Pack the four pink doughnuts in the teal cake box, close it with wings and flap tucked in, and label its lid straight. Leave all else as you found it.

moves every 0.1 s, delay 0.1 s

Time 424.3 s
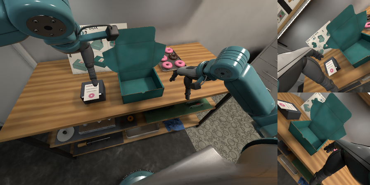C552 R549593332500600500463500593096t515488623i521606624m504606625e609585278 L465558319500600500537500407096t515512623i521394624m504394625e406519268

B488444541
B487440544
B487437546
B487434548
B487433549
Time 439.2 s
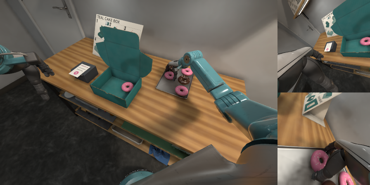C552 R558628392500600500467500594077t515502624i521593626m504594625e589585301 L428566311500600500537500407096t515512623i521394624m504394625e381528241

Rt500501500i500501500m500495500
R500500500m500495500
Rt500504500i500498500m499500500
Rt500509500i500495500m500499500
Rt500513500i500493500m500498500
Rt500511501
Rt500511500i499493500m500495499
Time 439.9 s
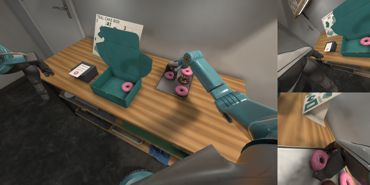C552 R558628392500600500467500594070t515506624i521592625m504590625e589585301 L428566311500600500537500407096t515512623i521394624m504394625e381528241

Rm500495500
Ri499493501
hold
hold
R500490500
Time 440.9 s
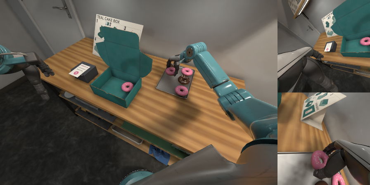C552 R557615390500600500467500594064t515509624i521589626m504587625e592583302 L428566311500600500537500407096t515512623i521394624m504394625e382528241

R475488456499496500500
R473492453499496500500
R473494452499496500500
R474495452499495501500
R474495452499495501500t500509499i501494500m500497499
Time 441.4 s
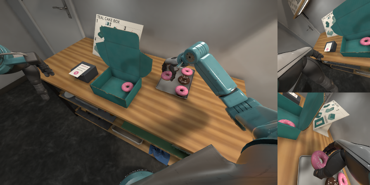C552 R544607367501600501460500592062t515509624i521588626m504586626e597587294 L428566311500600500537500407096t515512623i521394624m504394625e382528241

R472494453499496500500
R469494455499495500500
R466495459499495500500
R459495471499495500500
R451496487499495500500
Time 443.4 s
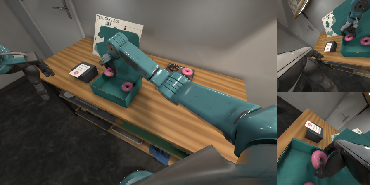C552 R464603373501600500438501579059t515511624i521586626m504584625e535573312 L428566312500600500537500407096t515512623i521394624m504394625e382528241

hold
hold
R501508502
R502516504
R503524505
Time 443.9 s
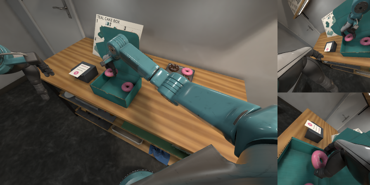C552 R464607374500600500438500579059t515511624i521586626m504584625e535574312 L428566312500600500537500407096t515512623i521394624m504394625e381528241

R503529506
R503531506
R503530505
R502525504
R501521502
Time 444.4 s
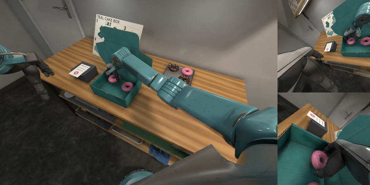C552 R465621377500600500438500579059t515511624i521586626m504584625e534577310 L428566311500600500537500407096t515512623i521394624m504394625e381528241

R501517500
R500514500
R500508500
hold
hold
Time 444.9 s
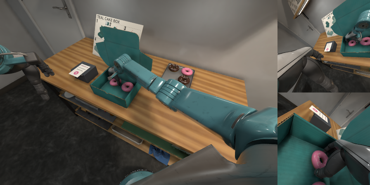C552 R465628377500600500438500578059t515511624i521586626m504584625e533578309 L428566311500600500537500407096t515512623i521394624m504394625e382528241

Rt501507500i500495500m500498500
R500499500t500502500i500498500m500499500
Rt500499500i500501500m500501500
Rt500499500i500502500
Rt500499500i500502500m500502500
Rt500498500i500502500m500503500
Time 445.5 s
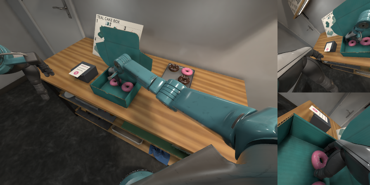C552 R465628377500600500438500579062t515509624i521588626m504585625e533578309 L428566311500600500537500407096t515512623i521394624m504394625e382528241

R500500499t500493500i500505500m500506500
R501498498t500487500i500511500m500511500
R502490498t500485500i500511500m500514500
R501478498m500510500
R500467495
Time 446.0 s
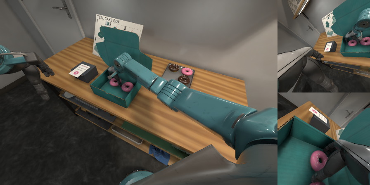C552 R466625376500600500438500579091t514494625i521601626m504599626e535579309 L428566311500600500537500407096t515512623i521394624m504394625e381528241

R500459490
R502456482500501500500
R507460474e515503504
R523474470499503499500e530509504
R538488469499504499500e543514501
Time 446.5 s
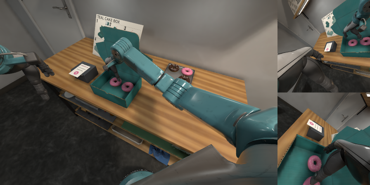C552 R470603366500600501440499580094t515492624i521602626m504601625e544580311 L428566311500600500537500407096t515512623i521394624m504394625e382528241

R545498469499504500500e546517495
R546501470499504500500
R547501470499504499500
R547502470499504499500
R547502471498505499500
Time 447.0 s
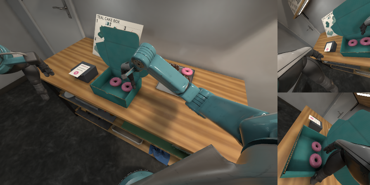C552 R492602351500600501446499584094t515492624i521602626m504601625e563587307 L428566311500600500537500407096t515512623i521394624m504394625e382528241

R548502472498505499500
R550503477499505500500
R552504483499505500500
R554506492499505499500
R554508501499505499500
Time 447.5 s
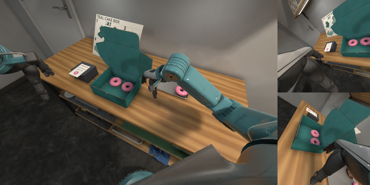C552 R519603339499600501454499589094t515492624i521602626m504601625e588591296 L428566311500600500537500407096t515512623i521394624m504394625e381528241

R553510510499505499500
R551510517500505500500
R550511522500505500500
R548511523500505499500
R546512523500505499500
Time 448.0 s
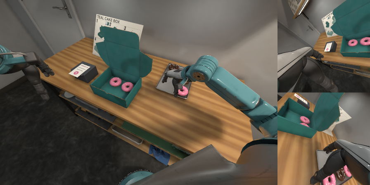C552 R547609346500600500462500592094t515492624i521602626m504601625e611582283 L428566311500600500537500407096t515512623i521394624m504394625e381528241

R544514522500504500500
R538518518500503500500
R531521515
R522521511
R514518507
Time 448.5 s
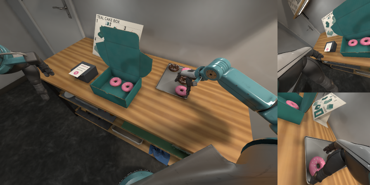C552 R567618356500600499467500594094t515492624i521602626m504601625e618578276 L428566311500600500537500407096t515512623i521394624m504394625e381528241

R507511503501501500500
hold
hold
hold
R500509500t501503500m500498500
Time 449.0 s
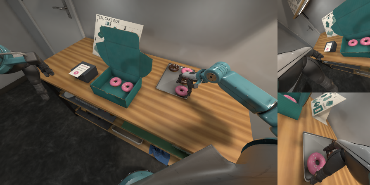C552 R570621358500600500467500595094t515492624i521602626m504601625e618579275 L428566311500600500537500407096t515512623i521394624m504394625e382528241

R500518499t501505500i500498500m500495500
R500516499
R500509500t500504500i500497500m500495500
Rt500505500i500497500m500495500
R500501500t500505500i500497500m500495500
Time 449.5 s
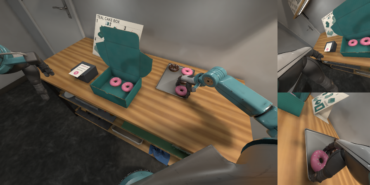C552 R570627358500600500467500595085t516497624i521598626m504595625e617581274 L428566311500600500537500407096t515512623i521394624m504394625e382528241

Rt500506500i500497499m500495500
Rt500506500i500497499m500495500
Rt500507501i500496500m500495500
Rt500507500i500494500m500495500
R500501500500500500500t500503500i500494500m500499500
Rt500501500i501500500m500501500
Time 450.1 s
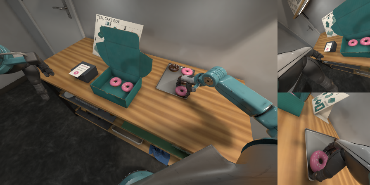C552 R570627357500600500467500595073t515502624i521591625m504588626e617581274 L428566311500600500537500407096t515512623i521394624m504394625e382528241

Rt500505501i500499501m500499500
Rt501510501i500496501m500497500
Rt501511500i500494500m500496499
Rt501510500
hold
Rm500497500
R500499501
R500490501t500510500i500493500m500495500
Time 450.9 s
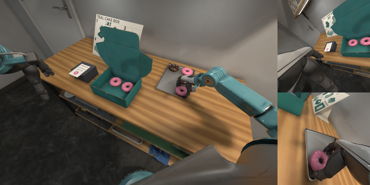C552 R570627357500600500467500595068t515505624i521589625m504587625e617581274 L428566311500600500537500407096t515512623i521394624m504394625e382528241

R500479500
R497468498
R491462495500499500500
R477467489500498500500
R464477483500497500500
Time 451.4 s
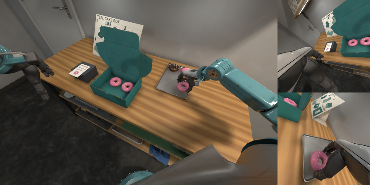C552 R568615356500600500467500594065t515506624i521587625m504585625e619576276 L428566311500600500537500407096t515512623i521394624m504394625e381528241

R456485479500496500500t501511500i499493500m500495500
R453490477500496500500
R452492477499496500500
R451492477499496500500
R450492480500496501500
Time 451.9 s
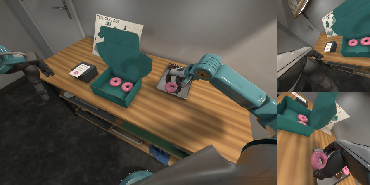C552 R545607345501600500461500592063t515507624i521586625m504584626e612580284 L428566311500600500537500407096t515512623i521394624m504394625e382528241

R450493483500496501500
R449494488500496500500
R447495495500496500500
R446497503499497501500
R447498509499497501500
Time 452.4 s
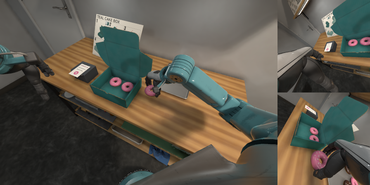C552 R518603338500600500455500589061t515508624i521586625m504583626e590589296 L428566311500600500537500407096t515512623i521394624m504394625e382528241

R449499514500497500500
R450500518501497500500
R450501520501497501500
R450501521
R450501521500498501500
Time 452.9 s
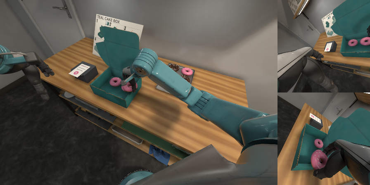C552 R490603346501600500450500587060t515509624i521586625m504583626e563589306 L428566311500600500537500407096t515512623i521394624m504394625e382528241

R451501521500497501500
R453501520501497501500t500509500i500493500m500495499
R456501518501498501500
R465501515
R476501511500499501500
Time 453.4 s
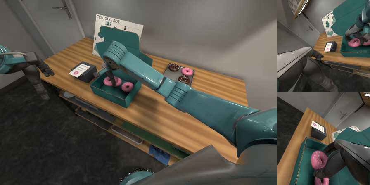C552 R464603356501600500446501584059t515509625i521585625m504582625e540580310 L428566311500600500537500407096t515512623i521394624m504394625e382528241

R489501506
hold
hold
hold
R500500500501500500500
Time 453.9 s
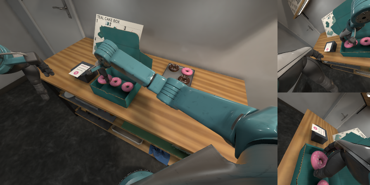C552 R457603359500600499445500584059t515509625i521584625m504581625e534577310 L428566311500600500537500407096t515512623i521394624m504394625e381528241

hold
R500504500
R501511501
R501520501
R501528500
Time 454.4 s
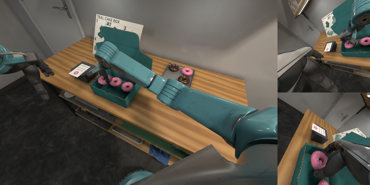C552 R457605359500600500445500584058t515509625i521584625m504581625e534578309 L428566311500600500537500407096t515512623i521394624m504394625e382528241

R501531500
R500531500
R500527500
R500523499
R500519499
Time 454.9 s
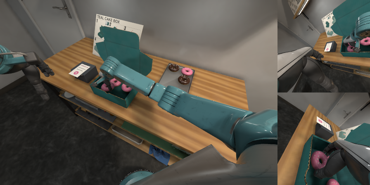C552 R457621359500600500445500584058t515509625i521584625m504581625e535583306 L428566311500600500537500407096t515512623i521394624m504394625e382528241

R500516500
R500511500
hold
hold
Rt500507500i500496500m500498500
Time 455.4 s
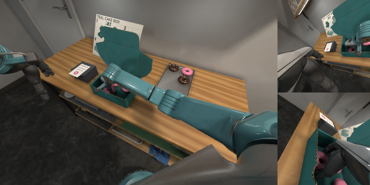C552 R457628359500600500445500584058t515509625i521584625m504581625e535585304 L428566311500600500537500407096t515512623i521394624m504394625e382528241

R500500500t500502500i500499500m500499500
Rt500499500i500501500m500501500
Rt500499500i500501500m500501500
Rt500498500i500502500m500502500
Rt500498500i500502500m500502500
R501500499t500494500i500506500m500507500
R502498498t500489500i500510500m500513500
R502490498t501486500i500513500m500516500
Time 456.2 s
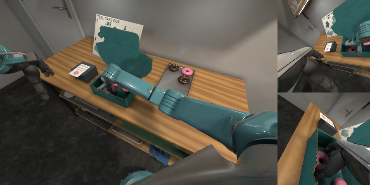C552 R458628359500600500445500584070t514503625i521590626m504588625e535585304 L428566311500600500537500407096t515512623i521394624m504394625e382528241

R501479499t501491500i500508500e503494507
R501468499i500504500
R504460498
R510456496
R519458494499501500500
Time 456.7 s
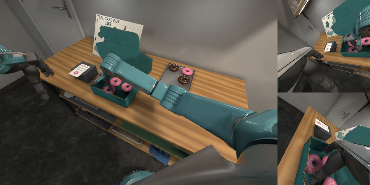C552 R460610357500600501445499584094t515492624i521602626m504601625e538581308 L428566311500600500537500407096t515512623i521394624m504394625e382528241

R532473489499503499500
R543488484500504499500
R549499480500505499500
R550502480499505499500e543514494
R550503480499504499500
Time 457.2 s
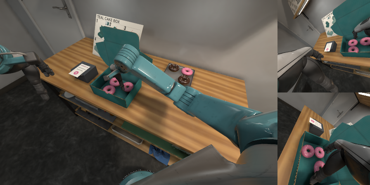C552 R482602349500600501452499587094t515492624i521601626m504601625e556587307 L428566311500600500537500407096t515512623i521394624m504394625e381528241

R550502480499504499500
R550502480500505499500
R550503481500505499500
R550503484499505499500
R551503489499505498500
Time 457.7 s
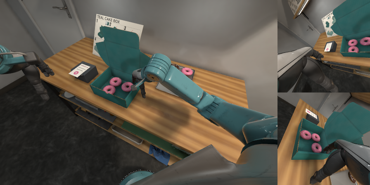C552 R506603339501600502458499591094t515492624i521601626m504601625e575591301 L428566311500600500537500407096t515512623i521394624m504394625e381528241

R552504500499506499500
R552505510499506499500
R548505520499505499500
R543505529500505500500
R539505535500505500500
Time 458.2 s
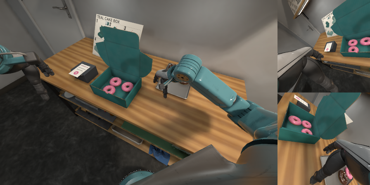C552 R533605344502600500467500594094t515492624i521601626m504601625e599587292 L428566311500600500537500407096t515512623i521394624m504394625e381528241

R537505537500505500500
R537505538500505500500
R537505538500505500500
R537504538500506499500
R536504538501505499500
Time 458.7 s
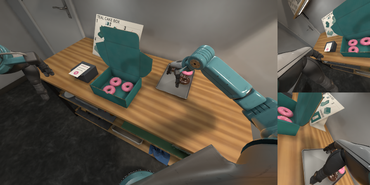C552 R553608364502600499476501597094t515492624i521601626m504601625e607581290 L428566311500600500537500407096t515512623i521394624m504394625e381528241

R537504539501505500500
R537505538500505500500
R536505538500505500500
R535505538501505500500
R534507536501505500500
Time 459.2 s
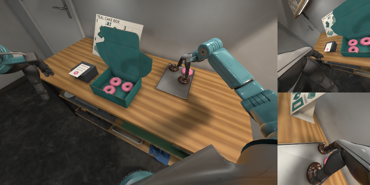C552 R573610385501600498485502599094t515492624i521601626m504601625e606577296 L428566311500600500537500407096t515512623i521394624m504394625e382528241

R533509534501504500500
R528515529501503500500
R522520523
R515521516501501500500
R510517511
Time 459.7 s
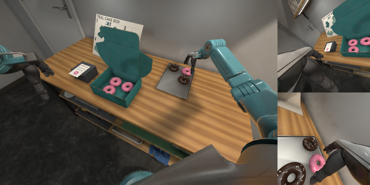C552 R589618400500600499491501600094t515492624i521601626m504601625e598574304 L428566311500600500537500407096t515512623i521394624m504394625e382528241

R504511506
hold
hold
hold
R500509500t500503500m500498500
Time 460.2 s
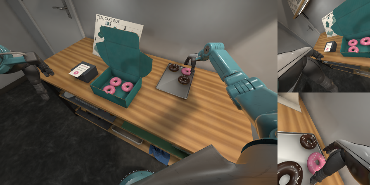C552 R590621402500600500491500600094t515492624i521601626m504601625e595573307 L428566311500600500537500407096t515512623i521394624m504394625e382528241

R500517500t500505500i500498500m500495500
R500516500
R500509500t500504500i500497500m500495500
Rt500505500i500497500m500495500
Ri500497500m500495500
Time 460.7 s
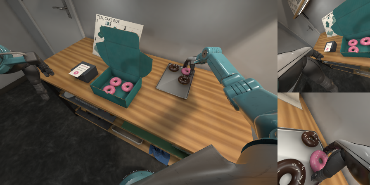C552 R590627402500600500491500600082t516499625i521597626m504595625e593575307 L428566311500600500537500407096t515512623i521394624m504394625e382528241

R500501500t500504500i500497500m500495500
Rt500504500i500497500m500495500
Rt500504500m500495500
Rt500504500i500498500m500495500
Rt499499500i500498500m501500500
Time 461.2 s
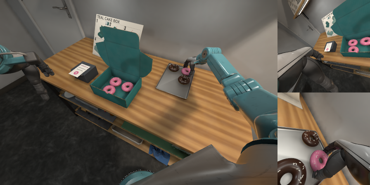C552 R590627402500600500491500600073t516504625i521593626m504590625e593575307 L428566311500600500537500407096t515512623i521394624m504394625e382528241

Ri500498500m500501500
Ri500498500
Ri500498500
Ri500497500
hold
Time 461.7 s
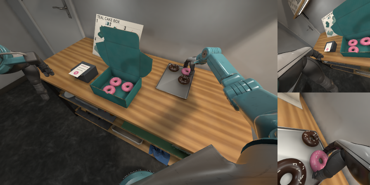C552 R590627402500600500491500600073t515502624i521591626m504590625e593575307 L428566311500600500537500407096t515512623i521394624m504394625e382528241

Rt500503500i500501500m500499500
Rt500508500i500499500m500497500
Rt501510500i500496500
hold
Rt500509500i500493500m500495499
Rm500494499
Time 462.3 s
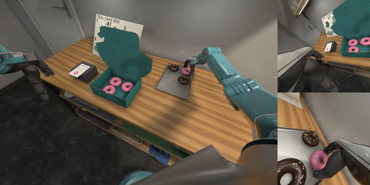C552 R590627402500600500491500600069t515505624i521590626m504589625e593575307 L428566311500600500537500407096t515512623i521394624m504394625e382528241

Rt500509500i500493500
R500499500
R500491500
R500481500
R498470498
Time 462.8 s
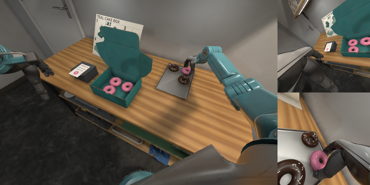C552 R590625402500600500491500600066t515506624i521588625m504587625e594575307 L428566311500600500537500407096t515512623i521394624m504394625e382528241

R495463495500499500500t500510500i500494500m500496500
R485468484500498500500
R473478473500497500500
R466487467500497501500
R464493464499496501500e516506481
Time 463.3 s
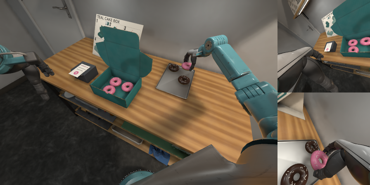C552 R582610394501600501488499599063t515508624i521587625m504586625e601574302 L428566311500600500537500407096t515512623i521394624m504394625e381528241

R463496463499496500500e513505484
R462497463499496500500t501509500i500494500m500495500e509505486
R462496463499496501500
R462496463499496501500
R462496463499496500500
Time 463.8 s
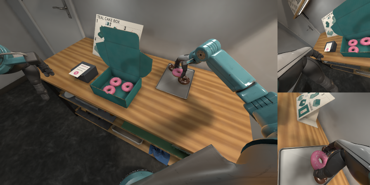C552 R560607372500600501481500598061t515509625i521586625m504584625e608578293 L428566312500600500537500407096t515512623i521394624m504394625e381528241

R462496463499496500500
R463496464500496501500
R463497464500496501500
R462496463499496500500
R462495464499496500500t500509499i500494500
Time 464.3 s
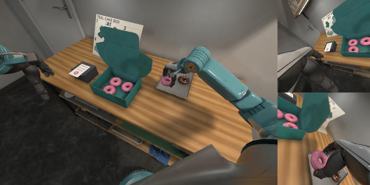C552 R539605352500600501474500596060t515509625i521585625m504584625e603583292 L428566312500600500537500407096t515512623i521394624m504394625e381528241

R460496467499496500500
R457496471499496500500
R454497478500496500500
R451498486500496500500
R449499496499497500500
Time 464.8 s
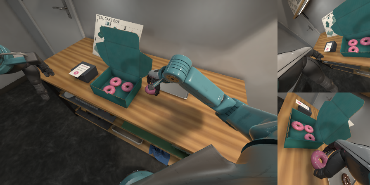C552 R519603339500600501467500595059t515510624i521585625m504583625e590589296 L428566312500600500537500407096t515512623i521394624m504394625e382528241

R448499505499497501500
R449500512500497501500
R450501516500497500500
R452501517
R455500516501498501500
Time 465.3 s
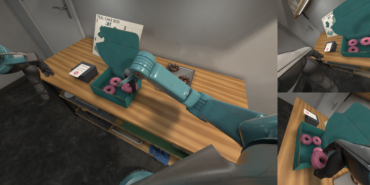C552 R491603344501600499463501593058t515510624i521585626m504583625e564590304 L428566312500600500537500407096t515512623i521394624m504394625e382528241

R465500512501498501500
R476501509
R488501505
R496500502
hold
